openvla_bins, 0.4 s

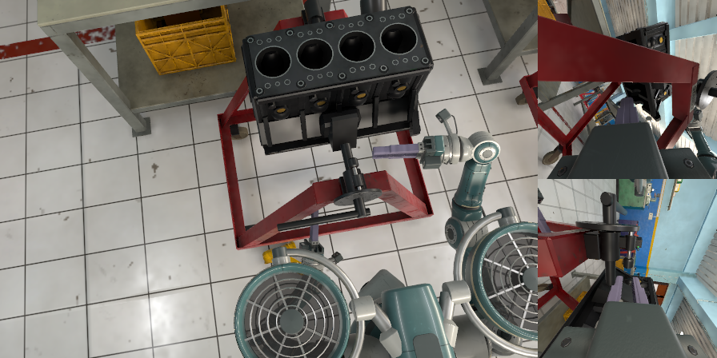R 254 -61 974, -99 4 16, -17 -29 -94, 17. L 135 96 1228, 1 -98 -21, 20 21 -96, 0. Camera 1690, -6 -29 -96

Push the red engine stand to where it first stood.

143 129 121 127 128 124 239 128 128 128 128 128 128 0
